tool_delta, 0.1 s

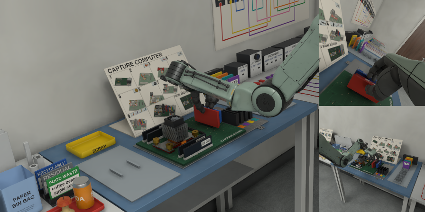R 114 600 1502, 8 97 24, 75 -22 62, 19, tips 20 38 147, 31 76 150, 11 76 149, -13 52 68. Base. Camera 1493, -4 36 93, 99 11 0

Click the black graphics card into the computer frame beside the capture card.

R500501497500500500499t500501499i500500500m500500500r500500500 B500500500
